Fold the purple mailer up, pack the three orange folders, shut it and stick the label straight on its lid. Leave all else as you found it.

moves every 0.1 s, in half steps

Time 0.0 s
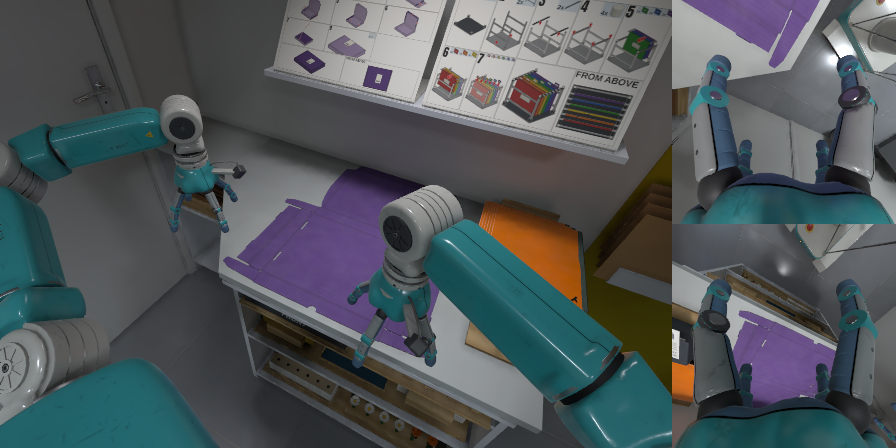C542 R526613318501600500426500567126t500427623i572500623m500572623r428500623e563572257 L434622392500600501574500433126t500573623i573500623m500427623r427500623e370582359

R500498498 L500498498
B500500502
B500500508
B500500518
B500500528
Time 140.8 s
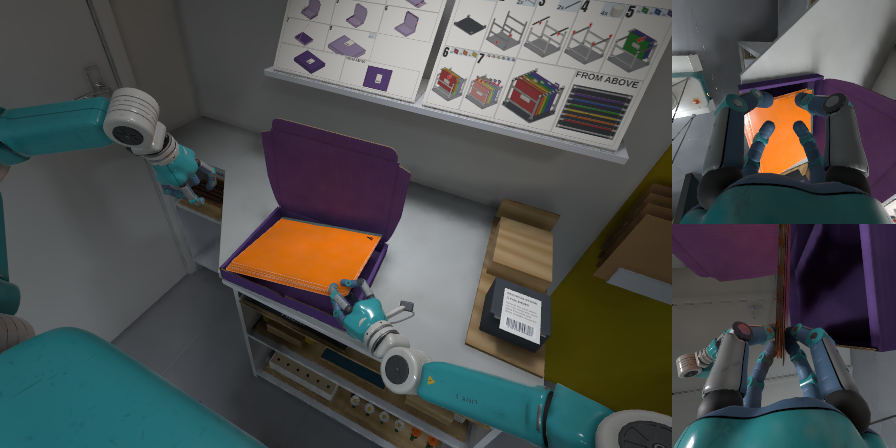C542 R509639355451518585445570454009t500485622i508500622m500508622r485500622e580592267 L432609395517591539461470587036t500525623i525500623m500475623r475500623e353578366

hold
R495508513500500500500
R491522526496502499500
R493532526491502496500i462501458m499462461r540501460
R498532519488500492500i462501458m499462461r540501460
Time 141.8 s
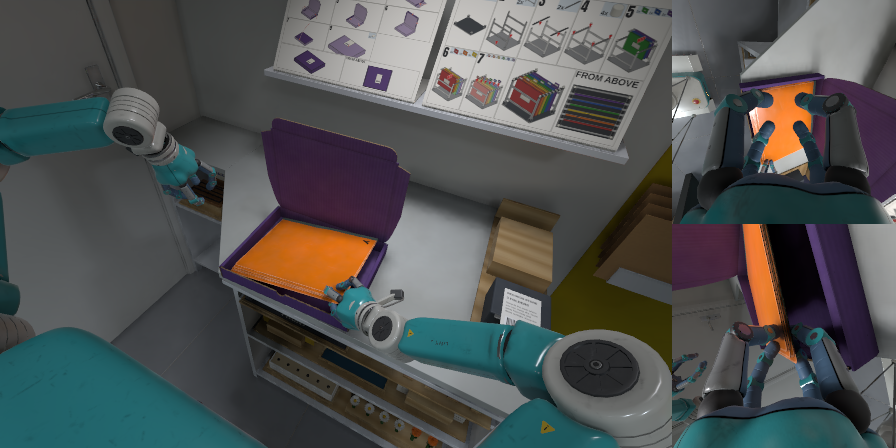C542 R508651362458553574458560432010t500487621i510500624m500510624r485500622e568578280 L432609395517591539461470587036t500525623i525500623m500475623r475500623e353578366

R498502500463500480500i460501454m499459456r540501460
R498500498475500487500t500525482i460501454m499458456r540502461
R500502498i459502453m499458455r540502462
Rt500524484i459502452m499458455r540502463
Ri459502452m499458455r540502464
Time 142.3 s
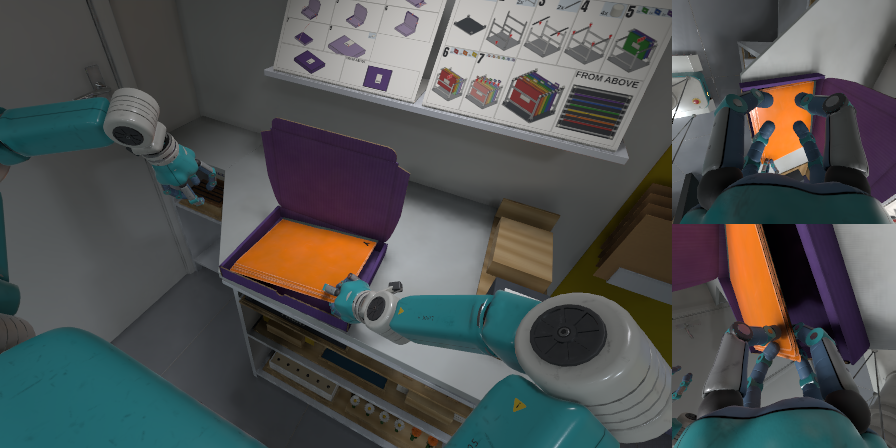C542 R508652362461563568460555427010t500487620i510500624m500511624r484500621e559568283 L432609395517591539461470587036t500525623i525500623m500475623r475500623e353578366

Ri459502452m499458455r540502464
R497504497489500494500t500519489i464502466m499464468r534502475
Rt500507497i485501491m500485492r513501494
Rt500499500i501500500m500501500r499500500
Rt500497500i502500499m500501499r498500500
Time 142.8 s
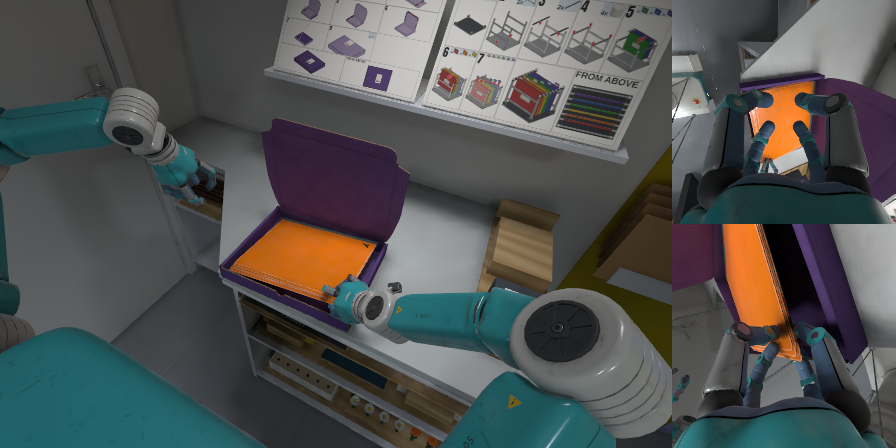C542 R508653362462565566461553425014t500487620i514500625m500514626r484500621e557567284 L432609395517591539461470587036t500525623i525500623m500475623r475500623e353578366

Rt500496500i502500499m500501499r497500500
Rt500495501i502500499m500501499r496500501
Rt500484502i517500498m500517498r485500502
Rt500476502i528500496m500528496r473500501
Rt500476502i534500495m500529497r475500502
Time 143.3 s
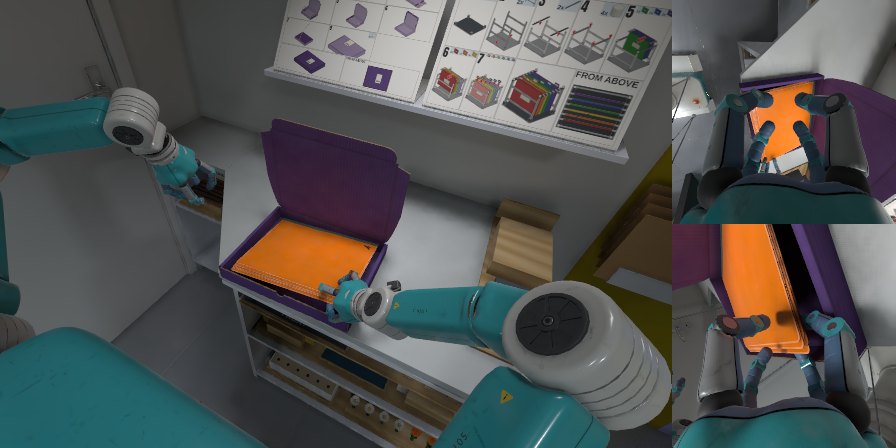C542 R507653362463567565462552424051t500467622i532500623m500531623r466500623e555565285 L432609395517591539461470587036t500525623i525500623m500475623r475500623e353578366

Rt500487501i528500494m500517499r486500501
Ri522500495r497500500
Ri516500497m500505501r501500500
Rm500505501
R503502495i510500500m500505501
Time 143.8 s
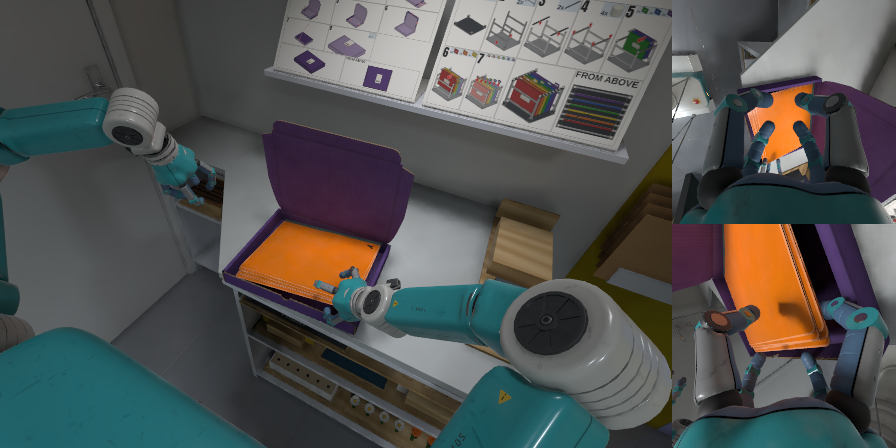C542 R507652362463567565462553424068t500458623i548500619m500540622r458500623e555565285 L431609395517591539461470587036t500525623i525500623m500475623r475500623e353578366

Ri508500501
R503502495i505500502m500505501
R503500495i503500503
Ri501500503m500505501
R501498496i498500503
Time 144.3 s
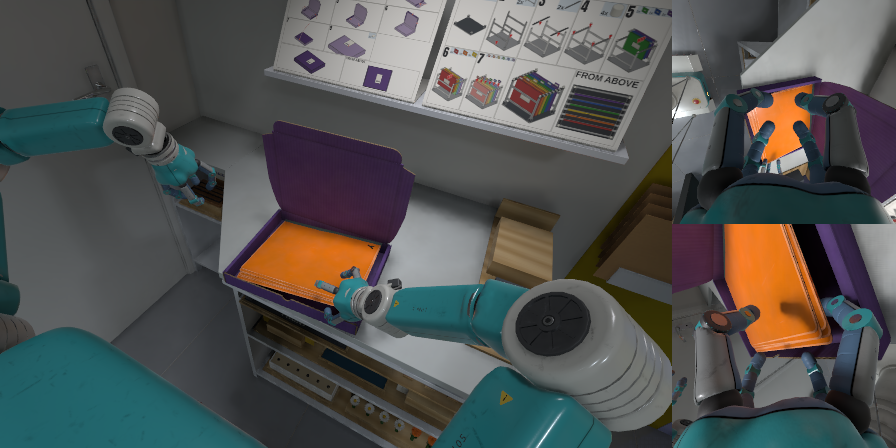C542 R508651362464567565462553424070t500458623i551500623m500541623r458500623e555564284 L432609395517591539461470587036t500525623i525500623m500475623r475500623e353578366

R501498496i496500502
Ri494500501
R499496496i492500500m500505500
R499494496i492500500
Ri492500500
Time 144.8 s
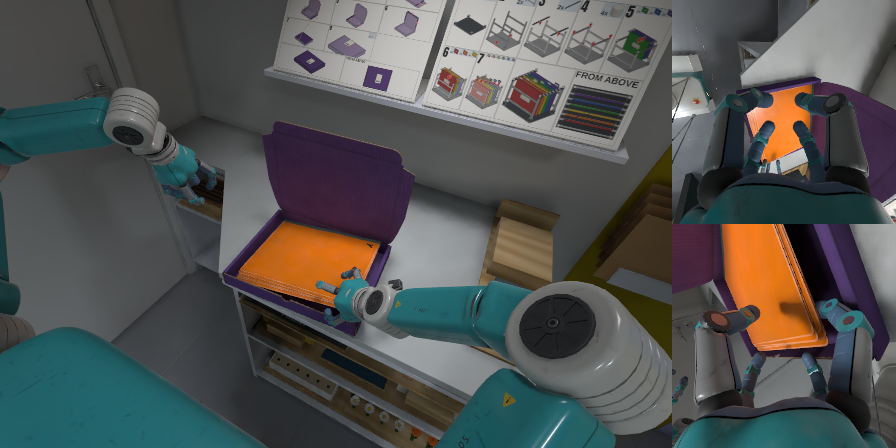C542 R508651361463567564461552424071t500458623i546500624m500542623r458500623e555564284 L432609395517591539461470587036t500525623i525500623m500475623r475500623e353578366

R502492498i493500500
Ri493500499
R500492498
Rm500501500
R500494498m500498500
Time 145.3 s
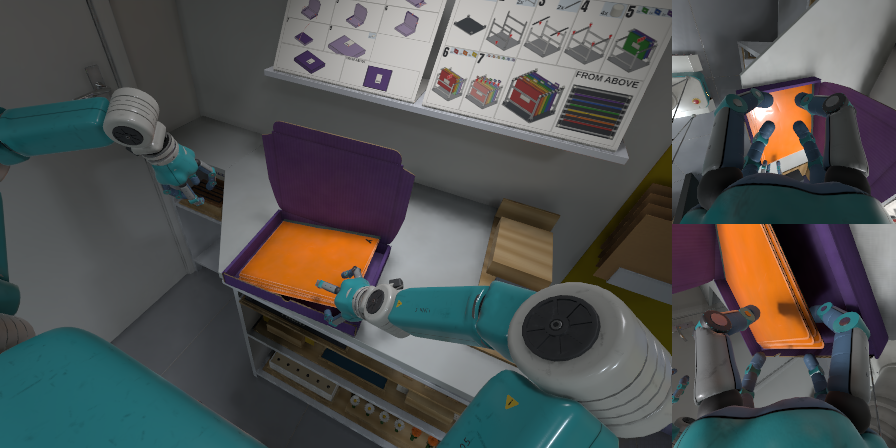C542 R508650361463567564462552424074t500458623i540500623m500545623r458500623e555564283 L432609395517591539461470587036t500525623i525500623m500475623r475500623e353578366

R502494498m500497500
R502492498m500497500
hold
R500494498i499500500
R501494494
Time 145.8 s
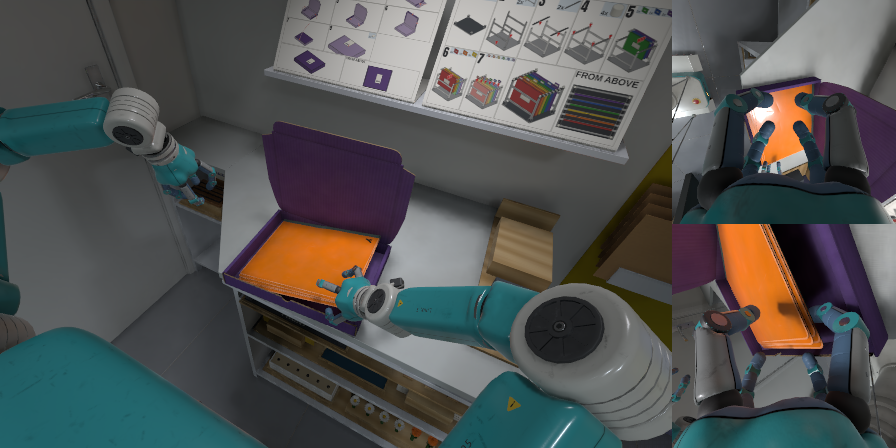C542 R508649361463567564462552424071t500458623i540500623m500543624r458500623e555563282 L432609395517591539461470587036t500525623i525500623m500475623r475500623e353578366

R502494491i500500499
R504496489
R504494489
R503476487
R503458485498502498500i501500501 L506492499
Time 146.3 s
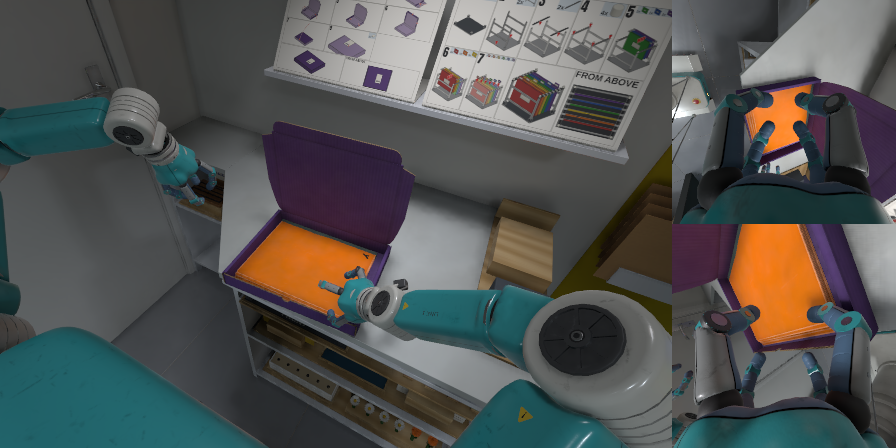C542 R510646358463567565462552424071t500458623i540500622m500542624r458500623e556561279 L432609395517591539461470587036t500525623i525500623m500475623r475500623e353578366

R506452482485514499500 L539470500502500500500
R508458482473526500500 L570450503503500497500
R507478484473526498500 L566454504
R505496487479522498500 L546468502502500500500
R504504489481520498500e459482507 L535472502504500499500
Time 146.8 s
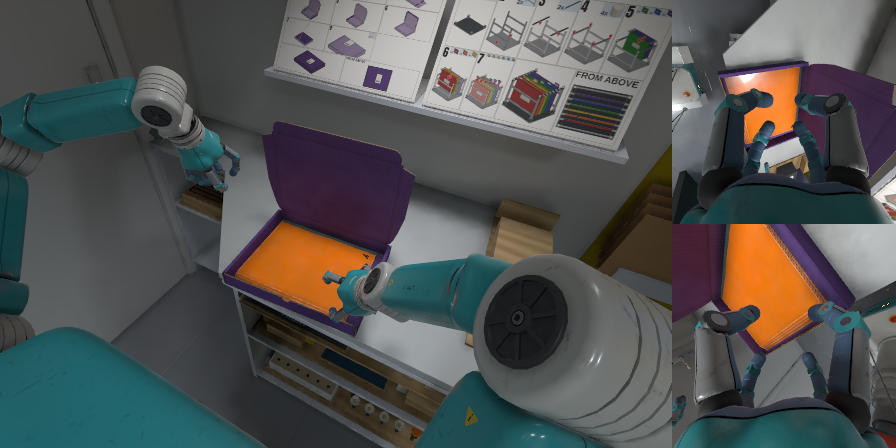C542 R512640354476579556447537424071t500458623i542500623m500542624r458500623e540547275 L446600396518590540461469587036t500525623i525500623m500475623r475500623e367573370

R506506489481518498500e473492506 L535472501
R510508488479522498500e473492508 L535474501
R509512484471532498500e464492514 L552462505504500499500
R512516479458542497500e458496524 L577446506
R515522476452548498500e460504531 L591438505503500497500
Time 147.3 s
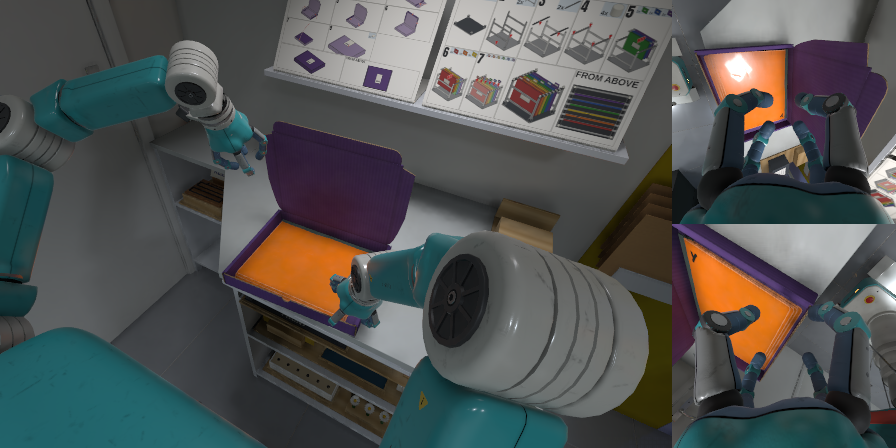C542 R515645349491593535426518435071t500458623i542500623m500542624r458500623e531545279 L462589397518589542461467586036t500525623i525500623m500475623r475500623e382569369

R513522475452550498500e475514536 L593436506505500497500
R513522475451548499500e498526539 L592436507505500497500
R515522474452548498500e515536542 L591436505505500497500
R510516481469532499500e517530529 L560458503
R503504493487512499500e507512513 L520482500
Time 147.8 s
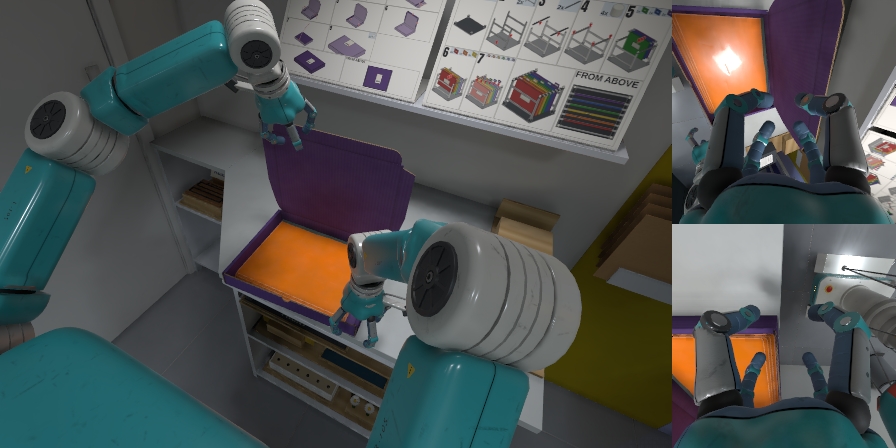C542 R519651343499600501407500463071t500458623i542500623m500542624r458500623e530551288 L483576399520587545460465585036t500525623i525500623m500475623r475500623e409563361

hold
hold
L500498500
hold
hold
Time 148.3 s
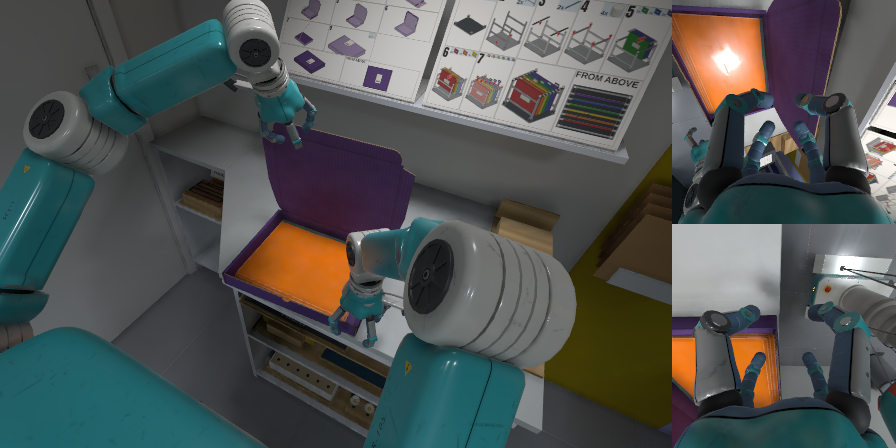C542 R518651343500600500407500464071t500458623i542500623m500542624r458500623e530551289 L482575399520587545460465585036t500525623i525500623m500475623r475500623e409562361

R500498498
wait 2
R500498498
hold
B502500500
B513500500
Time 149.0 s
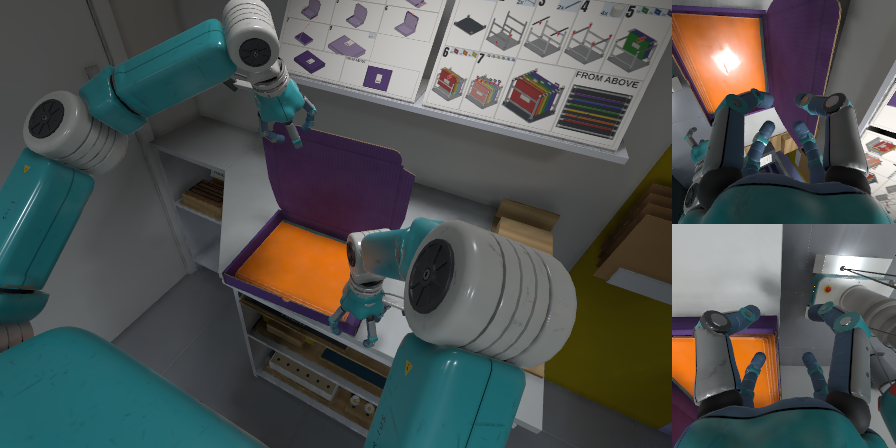C542 R519651343500600500407500464071t500458623i542500623m500542624r458500623e530551289 L483575399520587545460465585036t500525623i525500623m500475623r475500623e409562361

B529500500
B541500500
B547500500
R500496498 B545500500
B536500500
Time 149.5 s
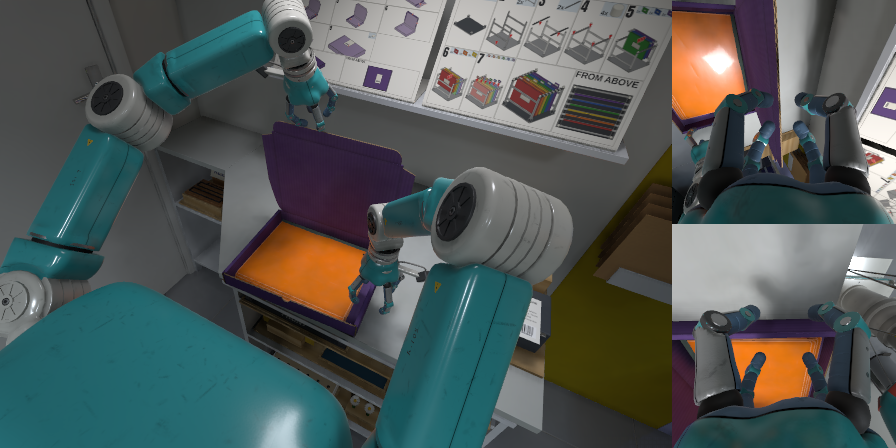C542 R529651364500600500407500464071t500458623i542500623m500542624r458500623e540551308 L493576420520587545460465585036t500525623i525500623m500475623r475500623e419562380

B522500500
hold
hold
hold
hold
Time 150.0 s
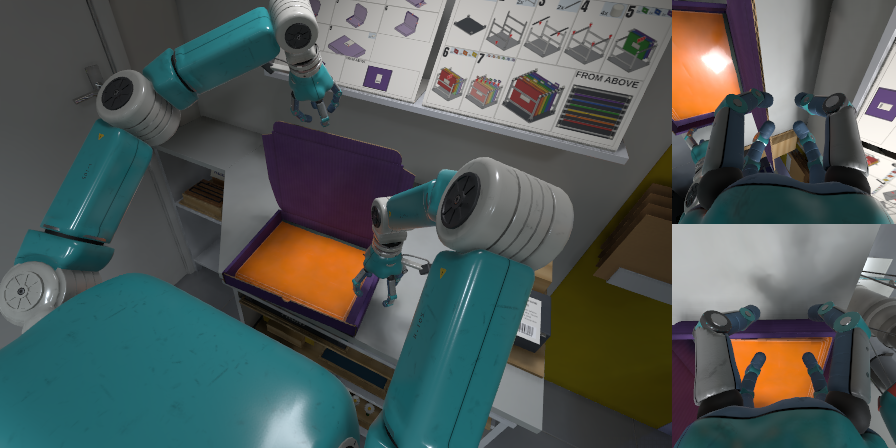C542 R531651367500600500407500464071t500458623i542500623m500542624r458500623e542551312 L494575423520587545460465585036t500525623i525500623m500475623r475500623e421562385

hold
hold
R510496488500498500500e518500490 L501500477502498500500
R520496481500496500500e533502483 L506508464504496499500
R517504484e528504490 L507520474
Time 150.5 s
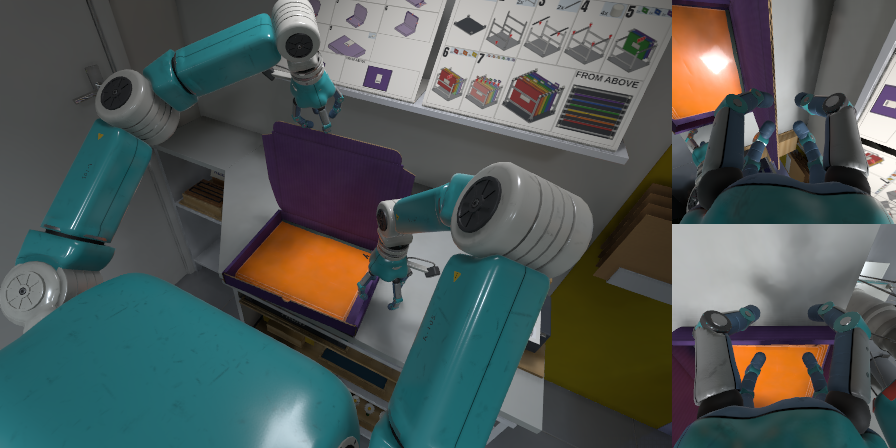C542 R534651365500600500407500462071t500458623i542500623m500542624r458500623e546552311 L496577418520586547458464583036t500525623i525500623m500475623r475500623e420562385

R505510493e517510502 L503534493
R498516498e512512510 L499548504
R500518500e510514510 L501554506
R500516498e510514508 L503552503
R498514498e510512508 L501548506504500499500
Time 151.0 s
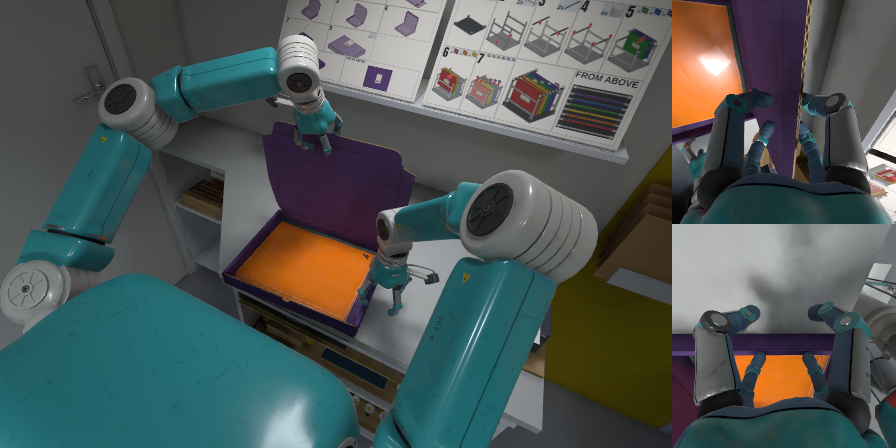C542 R534656364500600500407500462071t500458623i542500623m500542623r459500623e550555312 L496591420520586547458464583036t500525623i525500623m500475623r475500623e417567389

R500508498m500499500e506508507 L501530506521500491500
Re501506506 L502512508537500484500
R500508498500500498500 L505504513547500480500
L509504521547500480500
L512508526547500480500
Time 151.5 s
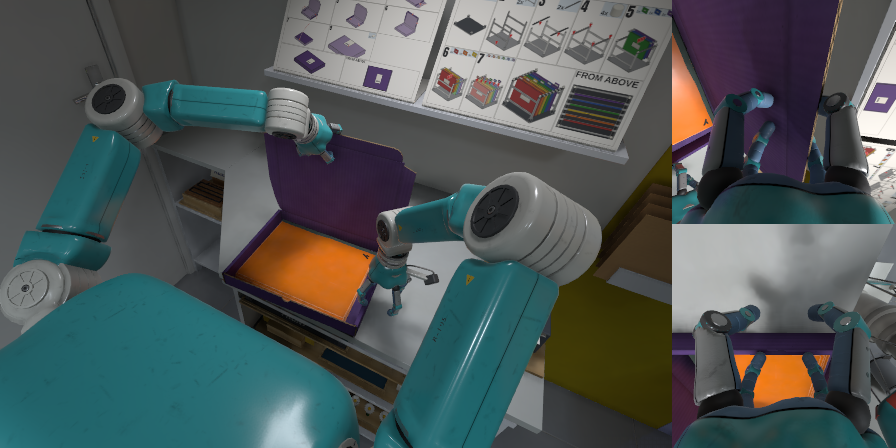C542 R534656364499600501408500462070t500458623i542500623m500542623r459500623e551555312 L498594424531559575451443566038t500527624i525500623m500475623r475500623e410569392

L513510532549500479500
Rr499500501 L513514532549500479500t500497499
L510518528551498479500t500494498i496500499m500502500r505500498
L509520525551498479500t500490497i490500498m500508498r512500496
L509524521551498479500t500485494i485500495m500514495r518500493
